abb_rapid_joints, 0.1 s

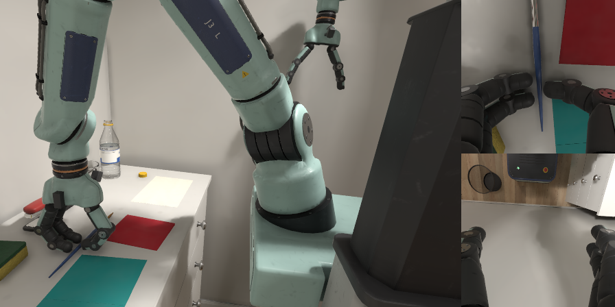R joints -44 28 5 80 -50 107 -72, 443 78 1258, 0 0 -100, 0 100 0, 152, tips 0 -92 177, 15 90 178, -15 90 178. L joints -26 -27 -116 126 -58 34 26, -21 633 852, 0 0 -100, 2 -100 0, 12, tips 0 18 158, 15 -16 160, -15 -16 160. Torso joints 531. Camera -444 293 1237, 95 5 -29, 8 -99 9
T_ROB_R: MoveAbsJ [-44.1,27.6,5.3,79.7,-49.5,107.2,-72.4], vmax, fine, tool0;
T_ROB_R: g_MoveTo 152.3;
T_ROB_R: Set_thumb [0.0,-91.8,176.7];
T_ROB_R: Set_index [15.2,90.1,178.2];
T_ROB_R: Set_middle [-15.2,90.1,178.2];
T_ROB_L: MoveAbsJ [-25.7,-27.0,-116.1,125.8,-57.9,33.7,26.1], vmax, fine, tool0;
T_ROB_L: g_MoveTo 12.0;
T_ROB_L: Set_thumb [0.0,18.4,158.4];
T_ROB_L: Set_index [15.2,-16.2,159.8];
T_ROB_L: Set_middle [-15.2,-16.1,159.9];
Set_torso [531.0];

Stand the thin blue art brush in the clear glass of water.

T_ROB_R: MoveAbsJ [-44.2,27.6,5.3,79.6,-49.6,107.3,-72.4], vmax, fine, tool0;
T_ROB_L: MoveAbsJ [-25.8,-27.1,-116.2,125.8,-58.0,33.8,26.1], vmax, fine, tool0;
T_ROB_L: g_MoveTo 5.4;
T_ROB_L: Set_thumb [0.0,15.4,158.5];
T_ROB_L: Set_index [15.2,-11.2,159.8];
T_ROB_L: Set_middle [-15.2,-11.2,159.9];
